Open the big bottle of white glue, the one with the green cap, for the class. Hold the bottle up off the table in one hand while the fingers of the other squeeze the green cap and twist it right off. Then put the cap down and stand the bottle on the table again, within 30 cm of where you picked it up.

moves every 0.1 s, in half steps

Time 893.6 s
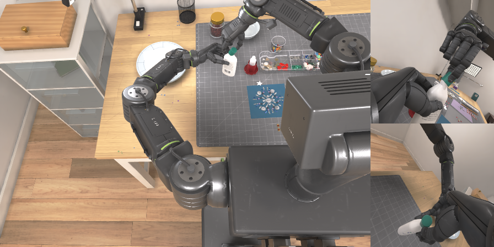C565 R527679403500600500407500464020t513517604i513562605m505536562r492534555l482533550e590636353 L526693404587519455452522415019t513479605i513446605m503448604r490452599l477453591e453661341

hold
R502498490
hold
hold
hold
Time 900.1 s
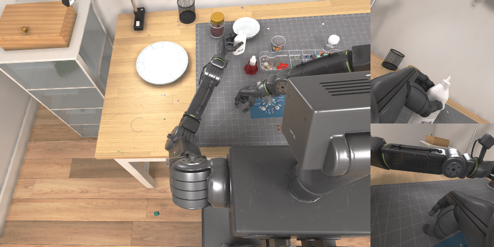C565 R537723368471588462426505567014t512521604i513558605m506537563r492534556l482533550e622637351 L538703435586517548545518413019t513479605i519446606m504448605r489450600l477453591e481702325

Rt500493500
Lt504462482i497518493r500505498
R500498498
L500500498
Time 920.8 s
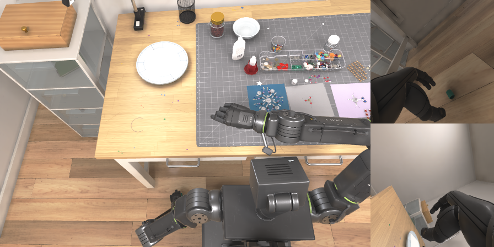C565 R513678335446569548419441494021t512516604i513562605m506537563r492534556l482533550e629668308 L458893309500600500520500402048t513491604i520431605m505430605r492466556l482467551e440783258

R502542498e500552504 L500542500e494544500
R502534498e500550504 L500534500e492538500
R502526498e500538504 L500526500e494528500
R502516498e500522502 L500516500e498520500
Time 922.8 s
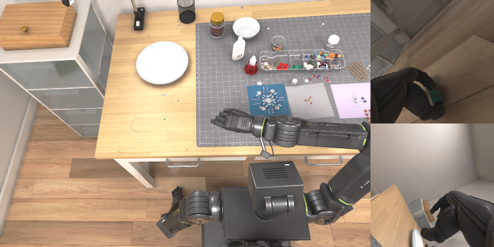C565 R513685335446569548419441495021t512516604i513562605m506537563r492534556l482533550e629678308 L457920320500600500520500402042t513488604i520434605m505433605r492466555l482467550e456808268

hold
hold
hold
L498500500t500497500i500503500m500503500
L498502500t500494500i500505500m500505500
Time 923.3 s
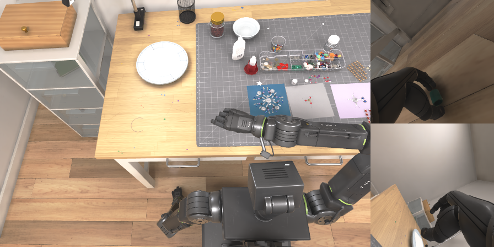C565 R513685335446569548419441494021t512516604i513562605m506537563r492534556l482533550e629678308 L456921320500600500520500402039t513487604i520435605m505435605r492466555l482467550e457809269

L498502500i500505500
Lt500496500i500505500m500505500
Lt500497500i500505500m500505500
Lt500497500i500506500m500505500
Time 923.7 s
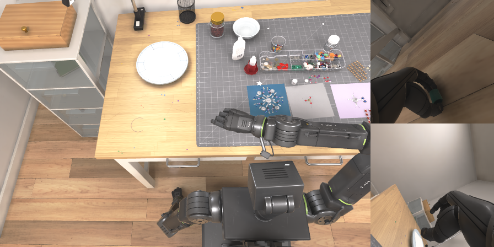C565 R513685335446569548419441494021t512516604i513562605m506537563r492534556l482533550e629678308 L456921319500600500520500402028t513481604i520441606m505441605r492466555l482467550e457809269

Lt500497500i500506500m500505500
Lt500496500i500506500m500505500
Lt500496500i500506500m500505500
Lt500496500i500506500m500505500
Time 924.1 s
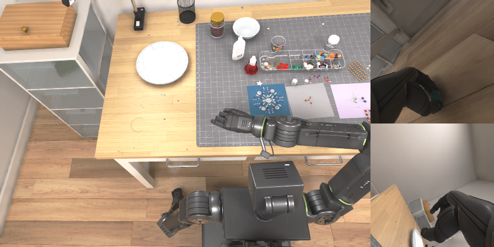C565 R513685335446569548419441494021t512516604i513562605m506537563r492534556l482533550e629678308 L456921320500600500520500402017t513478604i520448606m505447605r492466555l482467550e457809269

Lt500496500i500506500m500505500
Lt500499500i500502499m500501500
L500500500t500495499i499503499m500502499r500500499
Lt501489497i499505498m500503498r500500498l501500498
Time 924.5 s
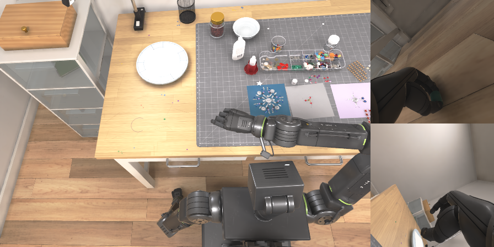C565 R513685335446569548419441494021t512516604i513562605m506537563r492534556l482533550e629678308 L456921320500600500520500402016t513478605i520450606m505448605r492466555l482467550e457809269

Lt501490497r500500497
Lt501489497i499506498m500505498
L500496500r500500498l501500498
L500492500t502490498r500500498
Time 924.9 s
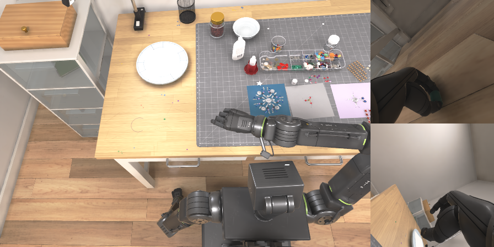C565 R513685335446569548419441494021t512516604i513562605m506537563r492534556l482533550e629678308 L456921320500600500520500402015t512477604i520450606m506449605r492466552l483467547e457809269

L500486500r500500498l500500498
L500478500
L500464498r500500498l500500498
L498450496
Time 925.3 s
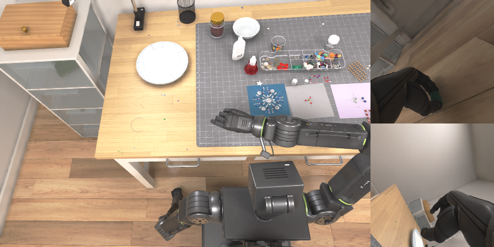C565 R513685335446569548419441494021t512516604i513562605m506537563r492534556l482533550e629678308 L456917319500600500520500402015t512477605i520450606m506449605r492467550l482467545e454807266

L496432484
L495422470r500499498l500499498e429434466
L493424452
L494434442
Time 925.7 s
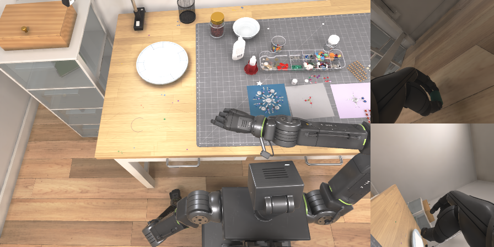C565 R513685335446569548419441494021t512516604i513562605m506537563r492534556l482533550e629678308 L455904314500600500520500402015t512477605i520450606m506449605r492466548l482466543e443797260

L494448440
L494460448r499499499l500499500
L495474466
hold
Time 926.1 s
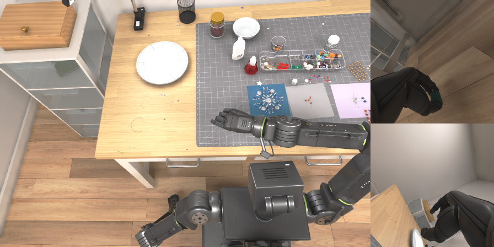C565 R513685335446569548419441494021t512516604i513562605m506537563r492534556l482533550e629678308 L454898306500600500520500402015t512477605i520450606m506449605r491465547l482465543e438789254

hold
hold
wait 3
L498500498
hold
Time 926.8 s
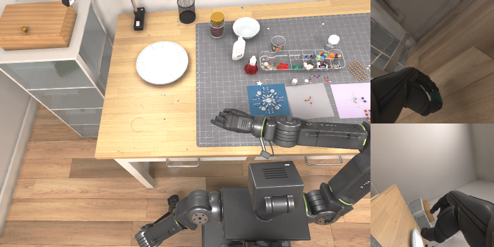C565 R513685335446569548419441494021t512516604i513562605m506537563r492534556l482533550e629678308 L454898305500600500520500402015t512477605i520450606m506449605r491465547l482465543e438788253

Lt503489497r500499500
hold
hold
R502498500 L500498500
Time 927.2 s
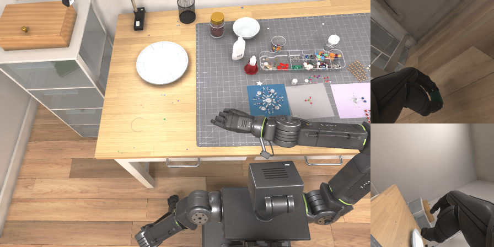C565 R513685335446569548419441494021t512516604i513562605m506537563r492534556l482533550e629678308 L454898305500600500520500402015t513477605i520450606m506449605r491464547l482465543e438788253

R502492500 L500492500
R502486498e500486500 L500486500e498486504
R502478498e500476498 L500478500e500478504
R502470498e500466498 L500470502e502470502
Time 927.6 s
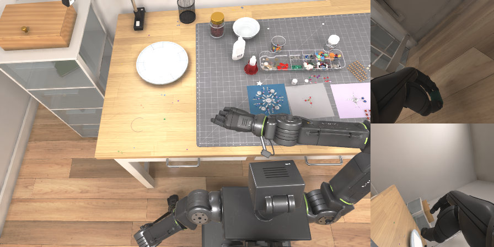C565 R513682335446569548419441494021t512516604i513562605m506537563r492534556l482533550e629676308 L454895305500600500520500402015t513477605i520450606m506449605r491464547l482465543e437786254

R502464498e500462498 L502462500e502464500
R502456498e500456500 L500454500e500456500
R502448498e500452500 L500448500e498448500
R502440500e498450504 L500440500e494444500
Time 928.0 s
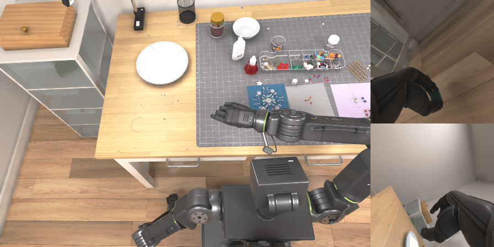C565 R513674335446569548419441494021t512516604i513562605m506537563r492534556l482533550e629669308 L454887305500600500520500402015t513477605i520450606m506449605r491464547l482465543e437779254

R502436500e498452506 L500436500e492440500
R502442500e498452504 L500442500e496444500
R502448498e500450500 L502448500e500450500
R502448498e500450500 L500448500e500450500
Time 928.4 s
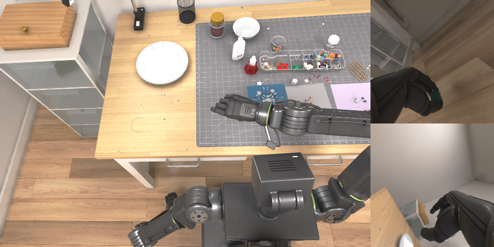C565 R513664335446569548419441494021t512516604i513562605m506537563r492534556l482533550e628660309 L454877305500600500520500402015t513477605i520450606m506449605r491464547l482465543e436769254

R502450498e500450500 L500450500e500452500
R502450498e500450500 L500450500e500450500
R502450498e500450500 L500450500e500450500
R502450498e500450500 L502450500e500450500
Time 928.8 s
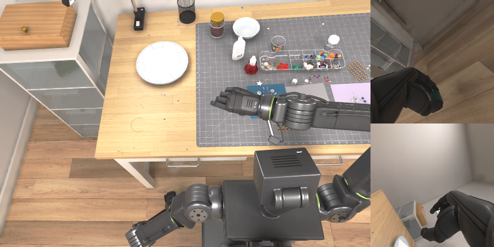C565 R513655335446569548419441494021t512516604i513562605m506537563r492534556l482533550e628651309 L454868305500600500520500402015t513477605i520450606m506449605r491464547l482465543e436760254

R502452498e500450500 L502450500e502452500
R502450498e500450500 L500448500e500450500
R502448498e500450500 L500448500e500450500
R502448498e500450500 L500450500t501489498m499504499e500450500
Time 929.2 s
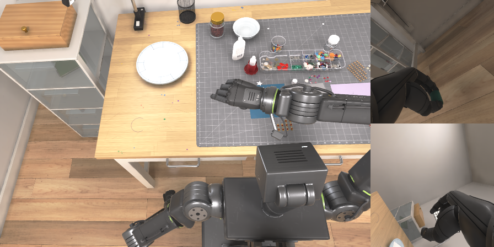C565 R513646335446569548419441494021t512516604i513562605m506537563r492534556l482533550e628643309 L454859305500600500520500402015t513477605i520450606m506449605r491464547l482465543e436751254

R502450500e500450498 L500452500e502452500
R502452500e500450498 L500452500e502452500
R504448498e500450500 L502446500e498448500
R504448498e500450502 L502446498e498448500
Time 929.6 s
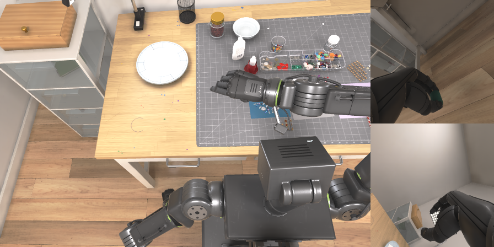C565 R513637335446569548419441494021t512516604i513562605m506537563r492534556l482533550e628634309 L454850305500600500520500402015t513477605i520450606m505449606r491464547l482465543e437743254

R504448498e500450500 L502448498e500448500
R502450498e500450500 L500450498e500450500
R502450498e500450500 L500450500e500450500
R502450498e500450500 L500450500e500450500
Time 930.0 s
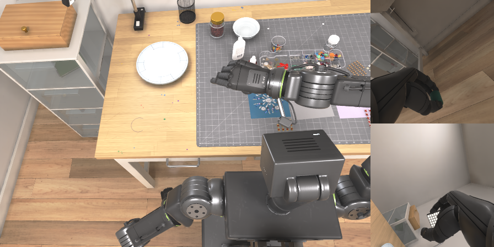C565 R513629335446569548419441494021t512516604i513562605m506537563r492534556l482533550e628625309 L454842305500600500520500402015t513477605i520450606m505449606r491464547l482465543e436734254

R502450498e500448500 L500450500e502452500
R502448498e500448500 L500448500e500448500
R502446498e500448500 L502444500e498446500
R502446498e500448500 L502446500e500448500
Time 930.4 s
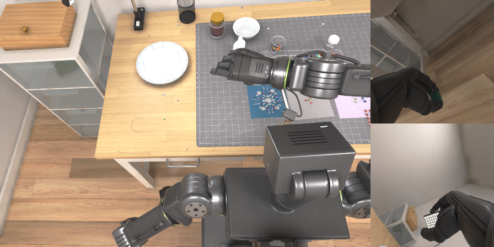C565 R513620335446569548419441494021t512516604i513562605m506537563r492534556l482533550e628616309 L454833305500600500520500402015t513477605i520450606m505449606r491464547l482465543e436725254

R502446498e500448500 L502446500e500448500
R502446498e500448500 L500448500e500448500
R502448498e500448500 L500446500e500448500
R502448498e500448500 L500448498e500448500
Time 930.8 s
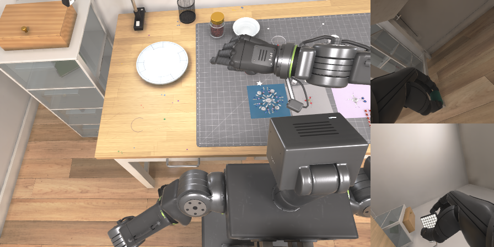C565 R513610335446569548419441494021t512516604i513562605m506537563r492534556l482533550e628607309 L454823305500600500520500402015t513477605i520450606m505449606r491464547l482465543e436715254

R504450498e500448498 L500448498e502450500
R504448498e500448500 L500448498t500489497i500505499e500448500
R504446498e500448500 L502446500e500448500
R502448498e500448500 L502448500e500448500
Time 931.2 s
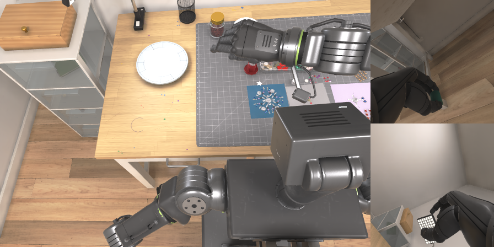C565 R513601335446569548419441494021t512516604i513562605m506537563r492534556l482533550e629598309 L454814305500600500520500402015t512477605i521450606m505448606r491464547l482465543e436706254

R502448500e500448500 L502448500e500450500
R502448498e500448500 L500448500e500448500
R502446498e500448500 L500446500e500448500
R502448498e500448500 L500448498e500448500
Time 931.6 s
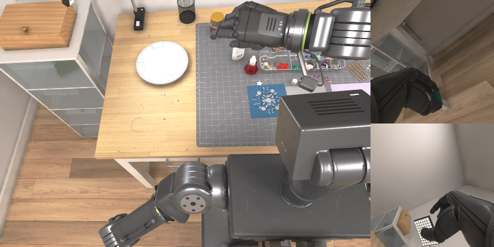C565 R513592335446569548419441494021t512516604i513562605m506537563r492534556l482533550e628589309 L454805305500600500520500402015t512477605i521450606m505448606r491464547l482465543e437697254

R504454498e500448496 L502454498t503489497e504454498
R504462498e502448494 L502460498e508460498
R504470498e502458494 L502468500e508468500
R502476498e500470498 L500476500e504476500
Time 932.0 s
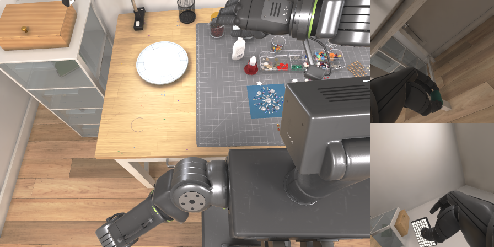C565 R513586335446569548419441494021t512516604i513562605m506537563r492534556l482533550e629580308 L454799305500600500520500402015t513477605i521450606m505448606r491464547l482465543e438690254

R502484498e500486500 L500486500
hold
hold
hold
hold
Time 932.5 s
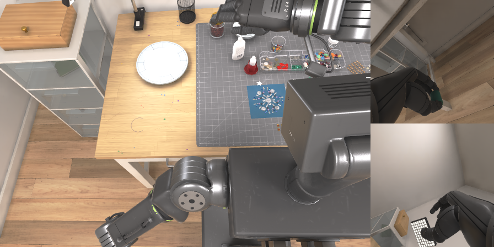C565 R513585335446569548419441494021t512516604i513562605m506537563r492534556l482533550e629578308 L454798305500600500520500402015t513477605i521450606m505448606r491464547l482465543e438688254

Le517506475
Le540514449
Le558520434
Le566522434
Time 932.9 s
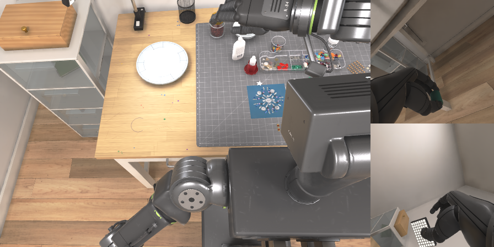C565 R513585336446569548419441494021t512516604i513562605m506537563r492534556l482533550e629578308 L454798306500600500520500402015t513477605i521450606m505448606r491464547l482465543e443690247

Le564522444
Le559520456
Le553518466
Le547516473
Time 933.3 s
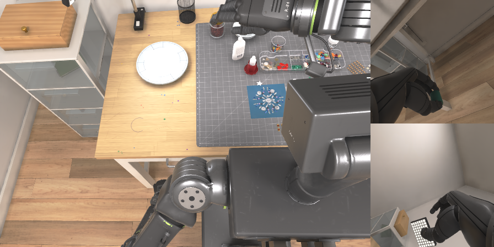C565 R513584335446569548419441494021t512516604i513562605m506537563r492534556l482533550e629578308 L454798305500600500520500402015t513477605i521450606m505449606r491464547l482465543e453694239

Li498506498e541514479
Le535512483
Le532510487
Le530510489
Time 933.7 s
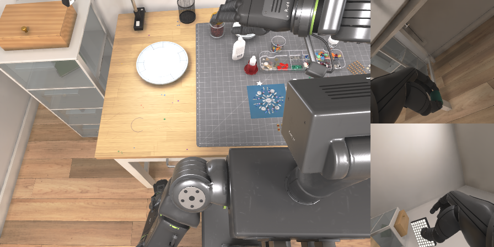C565 R513584335446569548419441494021t512516604i513562605m506537563r492534556l482533550e629578308 L454798305500600500520500402015t513477605i520450606m505449606r491464547l482465543e459696236

Le528508491
Le526508493
Le526508493
Le528510493
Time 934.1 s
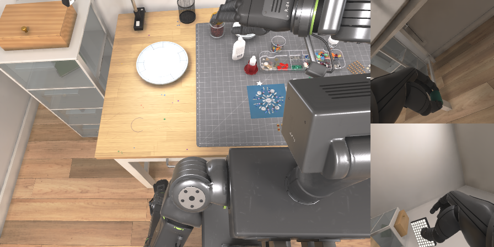C565 R513584335446569548419441494021t512516604i513562605m506537563r492534556l482533550e629578308 L454798305500600500520500402015t513477605i520450606m505449606r491464547l482465543e464698235

L502498498500500500500e524508493
L508492496496498488500e496496498
L516486492491494474500e456478505
L524482489485494464500e424464512
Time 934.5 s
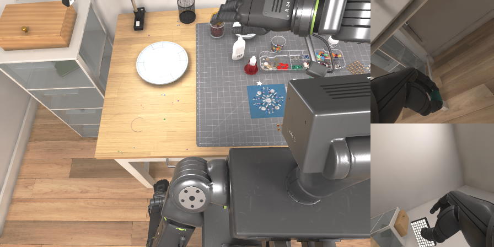C565 R513584335446569548419441494021t512516604i513562605m506537563r492534556l482533550e629578308 L455797305507600498521497402015t513477605i520450606m505449606r491464547l482465543e464697234

L526478487483494459500
L530472487485494458500
L532466485485494456500
L534462485485494456500
